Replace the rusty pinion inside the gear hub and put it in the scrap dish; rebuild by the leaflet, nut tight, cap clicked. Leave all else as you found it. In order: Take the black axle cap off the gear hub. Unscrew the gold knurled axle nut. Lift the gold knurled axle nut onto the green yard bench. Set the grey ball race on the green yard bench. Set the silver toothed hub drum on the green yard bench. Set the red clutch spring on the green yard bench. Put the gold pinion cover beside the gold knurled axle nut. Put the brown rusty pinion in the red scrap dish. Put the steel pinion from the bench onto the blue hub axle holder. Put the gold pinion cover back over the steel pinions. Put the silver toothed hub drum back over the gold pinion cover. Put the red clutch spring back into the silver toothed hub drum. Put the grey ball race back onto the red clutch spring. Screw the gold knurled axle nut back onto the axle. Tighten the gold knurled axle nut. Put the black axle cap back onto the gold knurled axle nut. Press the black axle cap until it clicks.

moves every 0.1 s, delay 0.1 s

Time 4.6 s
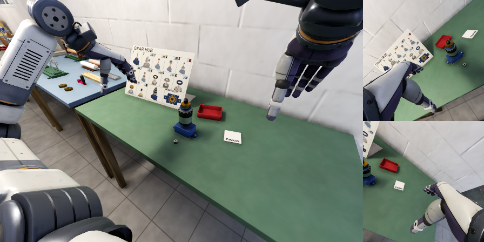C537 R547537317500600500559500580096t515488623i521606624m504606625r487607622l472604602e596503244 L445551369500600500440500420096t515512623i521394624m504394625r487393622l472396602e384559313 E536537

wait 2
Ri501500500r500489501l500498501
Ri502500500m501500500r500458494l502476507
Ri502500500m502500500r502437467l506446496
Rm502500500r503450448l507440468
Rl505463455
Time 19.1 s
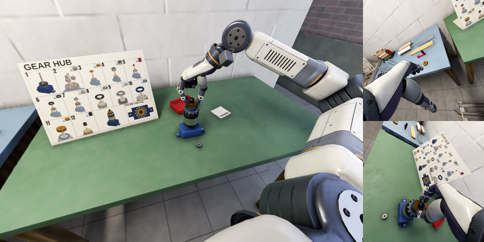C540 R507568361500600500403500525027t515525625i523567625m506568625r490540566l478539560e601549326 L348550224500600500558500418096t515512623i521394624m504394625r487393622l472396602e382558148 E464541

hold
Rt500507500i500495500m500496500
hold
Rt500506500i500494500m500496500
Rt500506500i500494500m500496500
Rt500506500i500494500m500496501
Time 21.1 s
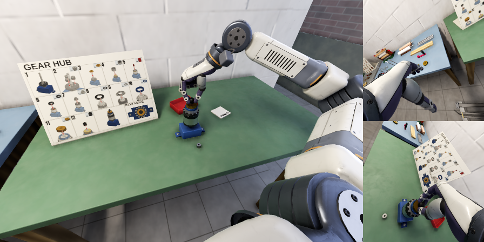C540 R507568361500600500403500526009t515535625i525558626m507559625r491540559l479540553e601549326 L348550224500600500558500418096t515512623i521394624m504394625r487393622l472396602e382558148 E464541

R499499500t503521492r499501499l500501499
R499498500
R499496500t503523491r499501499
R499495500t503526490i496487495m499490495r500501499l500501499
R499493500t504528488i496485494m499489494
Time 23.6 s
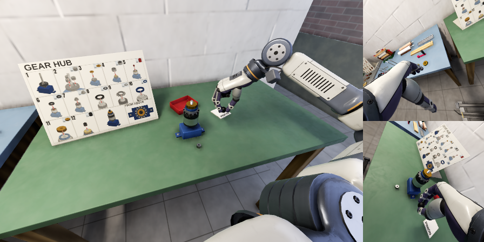C540 R539580361499600500403499525010t515534625i524559626m506560625r490541559l479541553e616560306 L348551224500600500558500418096t515512623i521394624m504394625r487393622l472396602e383558148 E464541

R544533501
R536535501r500500501
R526539501e506509479
R516538500
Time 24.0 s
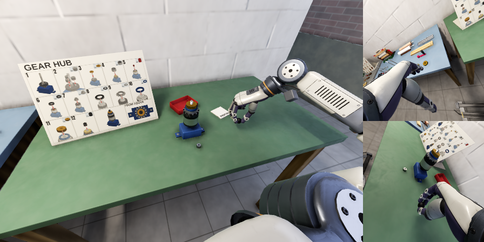C540 R556595362499600500403500525010t515534625i524558626m506560625r490542560l478541554e621565292 L348550224500600500558500418096t515512623i521394624m504394625r487393622l472396602e382558148 E464541

R507531500
R502520500t500503499i499498499m500499499
R500510500t499500500i500499500m500499500
R500504500t500498500i500502500m500502500
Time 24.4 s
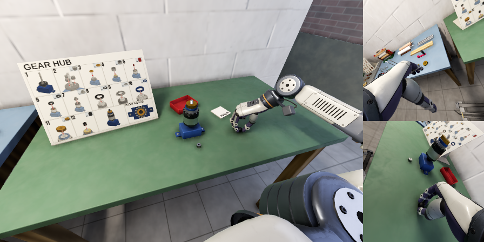C540 R559605361500600500403500525011t515533625i524559626m506560625r490542560l478541554e622566288 L348550224500600500558500418096t515512623i521394624m504394625r487393622l472396602e382558148 E464541

Rt500496500i500504500m500505500
Rt501491500i500511500m500510500r500500501l500499501
Rt501490499i500509500m500509500r500499503l500500502
Rt500493499i500505500m500504500r500498503l500500502
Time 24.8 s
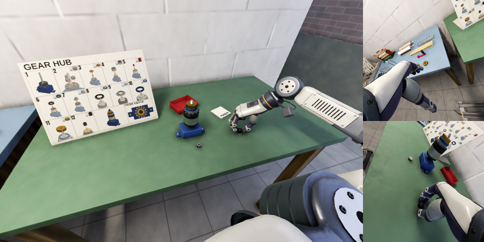C540 R559606361500600500403500525025t515527625i524566626m506567625r490541561l478540555e622566288 L348550224500600500558500418096t515512623i521394624m504394625r487393622l472396602e382558148 E464541

Rt500499500m500499500r500499503l500500502
R500494500t500492500i500509500m500508500
R500485500t500493500r500500502l500500502
R497471500r500500502
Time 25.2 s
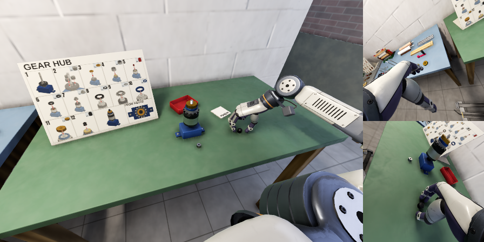C540 R559604361500600500403500526039t515520625i524574626m506573626r490540564l478540557e622566288 L348550224500600500558500418096t515512623i521394624m504394625r487393622l472396602e382558148 E464541

R493457500e497498512
R485451500500502500500l501499502e495498517
R478453500500506500500
R477464500500520499500l501499501
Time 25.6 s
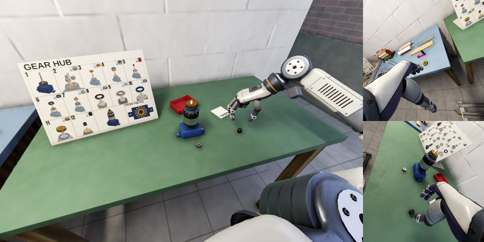C540 R555588362500600500404500527047t515516624i524578626m506578625r490540566l479540559e621565292 L348550224500600500558500418096t515512623i521394624m504394625r487393622l472396602e382558148 E464541

R482478499500537499500
R485486499500549500500e502496496
R485489499500552501500e499496505
R482489500500552501500e493489520
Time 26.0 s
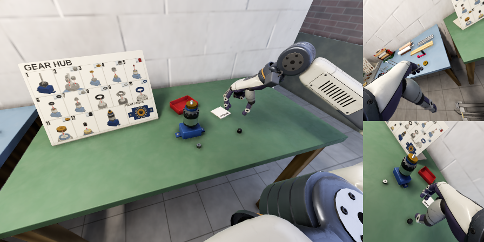C540 R547579361501600500431501572047t515516624i524578626m506578625r490540566l479539560e620563294 L348550224500600500558500418096t515512623i521394624m504394625r487393622l472396602e382558148 E464541

R479489500500552501500e485484536
R477487500500552500500e476480552
R474485500500552500500
R478488500501541500500
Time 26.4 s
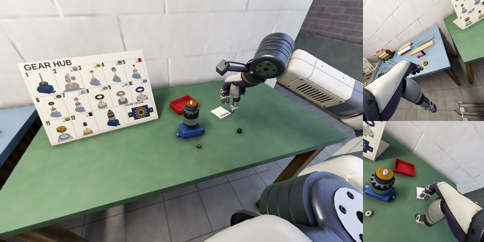C540 R539573361500600500496500600047t515516624i524578626m506578625r490540566l479539560e615557307 L348550224500600500558500418096t515512623i521394624m504394625r487393622l472396602e382558148 E464541

R486493500500524500500
R495497500500512500500
R498498500499507500500
R497499500499506499500
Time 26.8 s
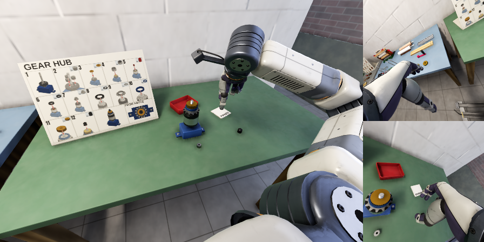C540 R534570361500600501529499596047t515516624i524578626m506578625r490540566l479539560e605551322 L348550224500600500558500418096t515512623i521394624m504394625r487393622l472396602e382558148 E464541

R495499500499506499500
R494499500500505500500e494493505
R496499499500505500500e496487502
R498497500500506500500e497483501
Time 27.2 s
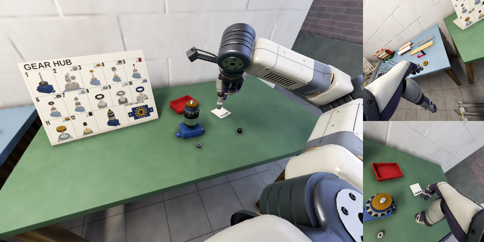C540 R532570361500600500536500593047t515516624i524578626m506578625r490540566l479539560e601549326 L349550224500600500558500418096t515512623i521394624m504394625r487393622l472396602e383558148 E464541

R498498500500507500500e496482501
R497498500500506500500
R497498500500506500500e495487502
R497498500500506500500
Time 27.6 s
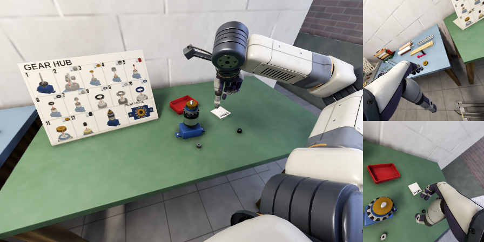C540 R531569361500600500544500590047t515516624i524578626m506578625r490540566l479539560e600542326 L348550224500600500558500418096t515512623i521394624m504394625r487393622l472396602e383558148 E464541

R497498500500506500500e494486502
R497499500500506500500
R497498500500506500500e493487502
R496498500500507500500
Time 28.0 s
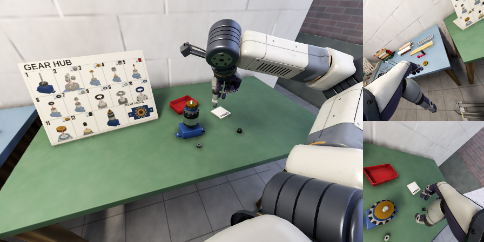C540 R530569361500600500552500585047t515516624i524578626m506578625r490540566l479539560e598537327 L348550224500600500558500418096t515512623i521394624m504394625r487393622l472396602e382558148 E464541

R490494500500518500500e480464504
R480490500499535500500e458437506
R473485500500548500500e441425504
R470484499500552500500e435436501
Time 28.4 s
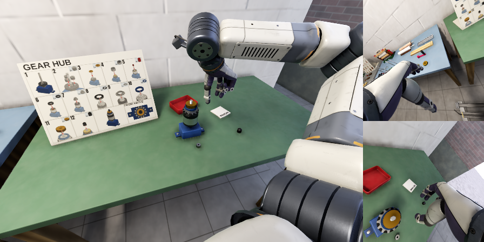C540 R524566361500600499578500562047t515516624i524578626m506578625r490540566l479539560e588523329 L348550224500600500558500418096t515512623i521394624m504394625r487393622l472396602e382558148 E464541

R467482499501543500500e438453500
R462481499500528500500e443467499
R467497499500513500500e458483502
R479522499
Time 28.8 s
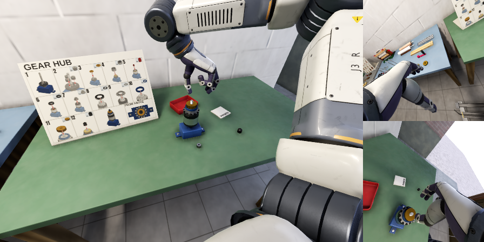C540 R510559361500600500599500515047t515516624i524578626m506578625r490540566l479539560e563502329 L348550224500600500558500418096t515512623i521394624m504394625r487393622l472396602e382558148 E464541

R492534500
R499531501t500501500i500498500m500498500
R501519500t500505500i500494500m500495500
R500510499i500493500m500495500
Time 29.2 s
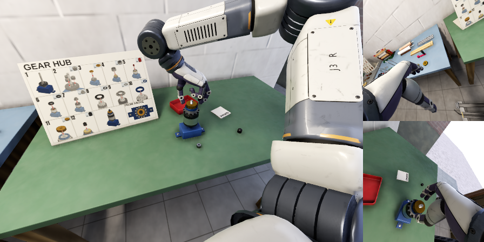C540 R507570360500600500599500514046t515516624i524577626m506577625r490540566l479539560e556503332 L348550224500600500558500418096t515512623i521394624m504394625r487393622l472396602e382558148 E464541

Rt500505500i500493500m500495500
R500501500t500504500i500493500m500495500
Rt500504500i500496500m500495500
Rt500501500i499497499m500499500
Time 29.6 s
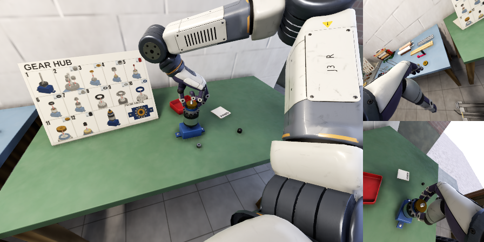C540 R507572361500600500599500514034t515521625i524569626m506571626r490540566l479539560e557504334 L348550224500600500558500418096t515512623i521394624m504394625r487393622l472396602e382558148 E464541

Rt501512497i499493498m500495498r500500498l500500499
Rt502523494i498488497m500491496r500500497l500500497
Rt503529491i498485496m500487495
R500500500500497500500i498485495r500500497l501500497
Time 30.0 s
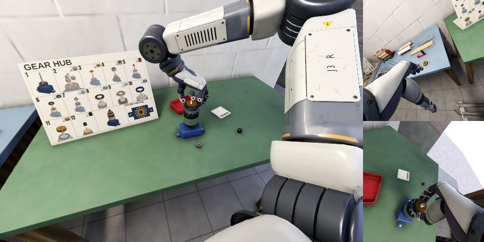C540 R507572361500600500599500514031t515523624i524568626m506569625r490540564l479539558e557504333 L348550224500600500558500418096t515512623i521394624m504394625r487393622l472396602e382558148 E464541

R500500500500484500500t502528491i498483495m500487495r500500497
R500500500500469500500r500500497l501501498e517500495
R500500500500456500500r500500497l500500498
R500500500500448500500
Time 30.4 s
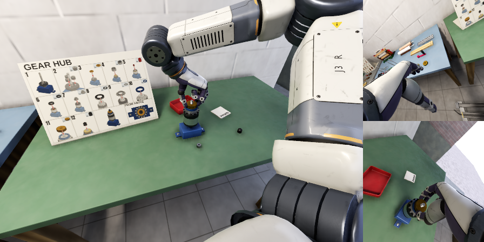C540 R507572361500600500591500542030t516523624i525568626m507569625r491540560l479540555e560504333 L348550224500600500558500418096t515512623i521394624m504394625r487393622l472396602e382558148 E464541

R500500500500444500500i497484495r500501497l500500498e549529499
R500500500500443500500e555545501
R500500500500442500500e556557499
R500500500500443500500r499501499l500501499
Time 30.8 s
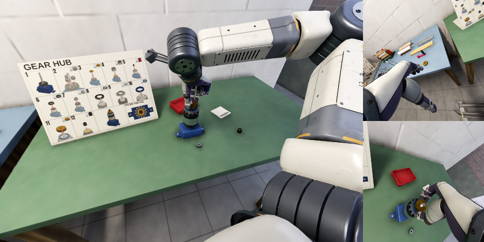C540 R507572361500600500534500594030t516523624i524568626m507569625r491541558l479540553e578515332 L348550224500600500558500418096t515512623i521394624m504394625r487393622l472396602e382558148 E464541

R500500500500443500500
R500500499500443500500
R501500499500444500500t501528491r500501499l500501499
R501500499500446500500
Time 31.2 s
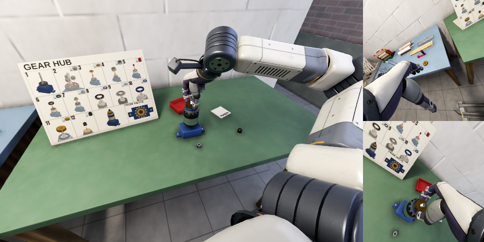C540 R507572361500600500456500590030t516523624i524568626m507569625r490541557l479541552e597537327 L348550224500600500558500418096t515512623i521394624m504394625r487393622l472396602e382558148 E464541

R500500500500446500500
R501500500499447500500
R501500500499447500500
R501500500499446500500
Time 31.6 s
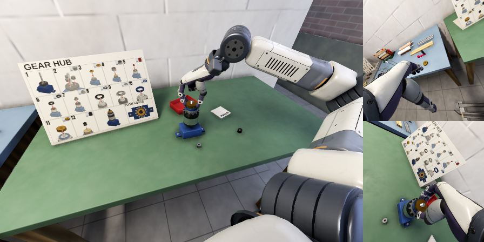C540 R507572361501600501407500536030t516524624i524569626m507570625r490542556l478542551e603546324 L348550224500600500558500418096t515512623i521394624m504394625r487393622l472396602e382558148 E464541

R501500500499445500500
R501500500499443500500
R501500500498442500500e465474524
R500500500498442499500
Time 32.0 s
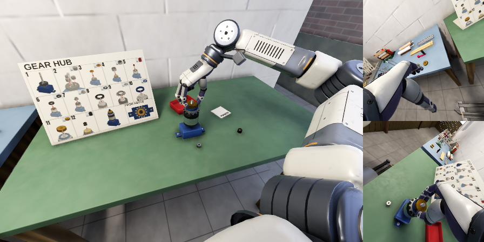C540 R507572361500600501408500460030t515524624i524569626m507570625r490542556l478542551e597541329 L349550224500600500558500418096t515512623i521394624m504394625r487393622l472396602e383558148 E464541

R500500500499443499500
R500500500499443499500
R500500500499442499500e453484520
R500500500500442499500e455482515
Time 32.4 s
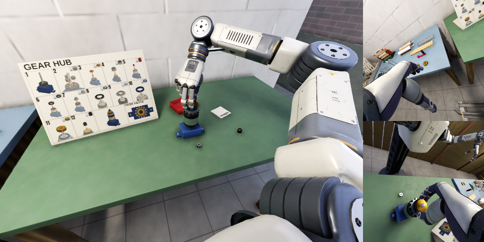C540 R507572360500600501465500406030t514524624i524568626m507570625r490542556l478542551e580534339 L348550224500600500558500418096t515512623i521394624m504394625r487393622l472396602e382558148 E464541

R500500500500444499500e460479509
R499500500500447499500e462464499
R500500500500451500500e466454491
R500499500500457500500e473459488
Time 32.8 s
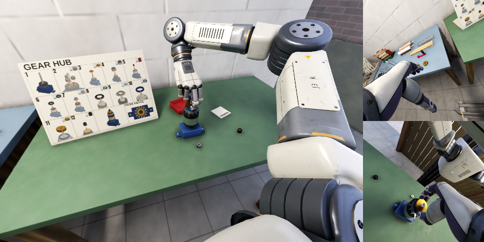C540 R507572360500600500540500408030t514524624i524568625m507570625r490542556l478542551e564524343 L348550224500600500558500418096t515512623i521394624m504394625r487393622l472396602e382558148 E464541

R500500500500468500500e482474491
R500500500500483500500
hold
hold
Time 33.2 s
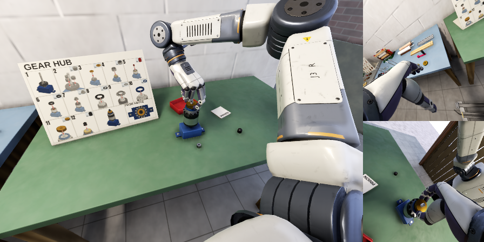C540 R507572361500600500571500429030t515523624i524568625m507570625r490542556l478542551e556512339 L348550224500600500558500418096t515512623i521394624m504394625r487393622l472396602e382558148 E464541

hold
Rt503523494i498487497m499489497r500501500
Rt501509498i499495499m500496499
Rt500499500i500501500m500501500r500499500
Rt500497500i500503500m500503500r500499500
Rt500496500i500505500m500505500
Rt500495500i500507500m500506500r500498502l501498502
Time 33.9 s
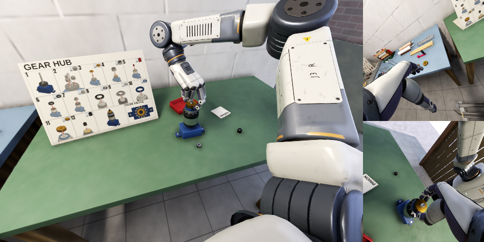C540 R507572361500600500571500429036t515520624i524571626m506572625r490542556l478542551e556512339 L348550224500600500558500418096t515512623i521394624m504394625r487393622l472396602e382558148 E464541

Rt500497500i500505500m500503500r500499506l500498505
Ri499502500r500499505l500498505
R500500500500502500500
R500500500500513500500t501501500r500500502
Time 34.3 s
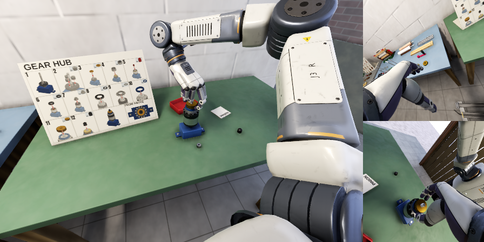C540 R507572361500600500570500429044t514517624i524576626m506576625r490540561l478539556e556513339 L348550224500600500558500418096t515512623i521394624m504394625r487393622l472396602e382558148 E464541

R500500500500527500500r500500502l501500502e512516506
R501500500500542500500r500500502e522523507
R501501501500552500500r500500502e531527504
R501500500500557500500r500500502l500500502e537527500
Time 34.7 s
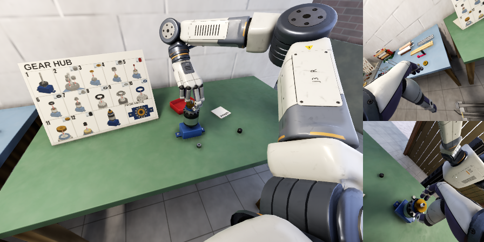C540 R507572361500600501534501406043t515518624i523576626m506576625r490540564l479539558e561518341 L348550224500600500558500418096t515512623i521394624m504394625r487393622l472396602e383558148 E464541

R500500500500557500500r500500502e543529495
R500499499500557501500
R500500500500557501500e547527485
R501499500500557501500
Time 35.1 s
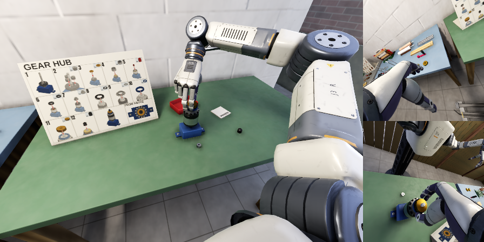C540 R507572361501600501456501410043t515518624i523576626m506576625r490540566l479539560e577528339 L348550224500600500558500418096t515512623i521394624m504394625r487393622l472396602e382558148 E464541

R501500500500557500500
R500500499500557500500
R499500499500557501500
R499500499501557501500
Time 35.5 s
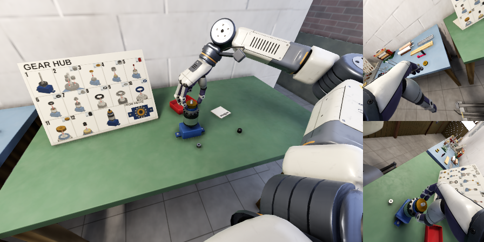C540 R507572361501600500405501469043t515518624i523576626m506576625r490540566l479539560e594538331 L348550224500600500558500418096t515512623i521394624m504394625r487393622l472396602e382558148 E464541

R500500500501555500500
R500499500500554500500e512509489
R499499500500553501500
R499500500500553501500
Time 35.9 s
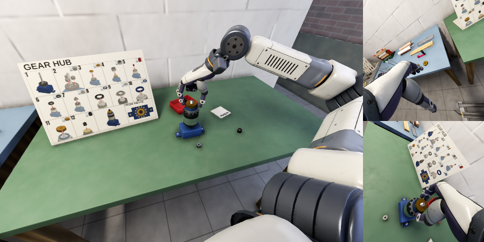C540 R507572361501600500410501545043t515518624i523576626m506576625r490540566l479539560e603545324 L348550224500600500558500418096t515512623i521394624m504394625r487393622l472396602e382558148 E464541

R500501500500554500500
R500500500500555500500
R499499500500556500500
R499500501500557500500e460455520
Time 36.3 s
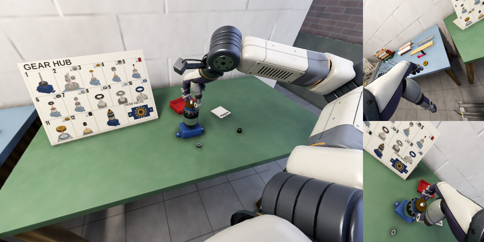C540 R507572360500600500466500594043t515518624i523576626m506576625r490540566l479539560e599540326 L348550224500600500558500418096t515512623i521394624m504394625r487393622l472396602e382558148 E464541

R499500501500558499500
R500500501500558499500e448454516
R500500500499558499500
R500500500499558499500e450471510
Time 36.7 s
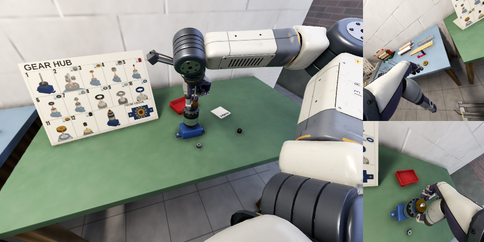C540 R507572361499600500544500590043t515518624i523576626m506576625r490540566l479539560e582523334 L348550224500600500558500418096t515512623i521394624m504394625r487393622l472396602e382558148 E464541

R500501500499557499500e453476507
R500500500500553499500t500504500i500494500m500495500e460477502
R500500500500546499500e469483500
R500499500500532500500t500504500i500494499m500495500e480489499
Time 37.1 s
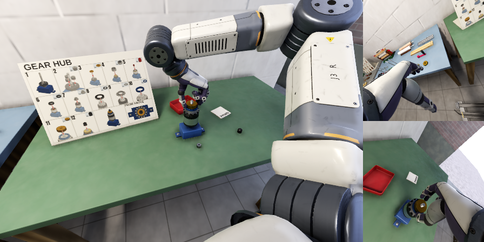C540 R507572361500600500594500534038t515520624i523573626m506573625r490540566l479539560e564512337 L349550224500600500558500418096t515512623i521394624m504394625r487393622l472396602e382558148 E464541

R500500500500516500500t500499500i500494500m500495500
Ri500499500m500495500
Rt500503500i500499500m500499500
Rt501510499i500497499m500498499r500500498l500500498
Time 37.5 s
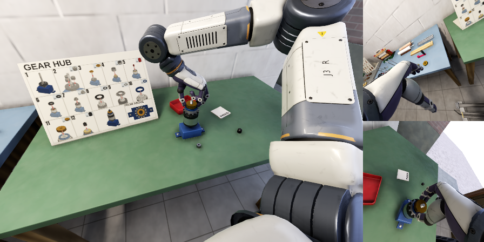C540 R507572361500600501599500513035t515519624i524569626m506569626r490540566l479539560e558509336 L348550224500600500558500418096t515512623i521394624m504394625r487393622l472396602e382558148 E464541

Rt501512498i499496499r500500497l501500497
Rm500496498
R500500500500492500500t501510498i499493498m500494498r500500497l501501497
R500500500500478500500r500500497
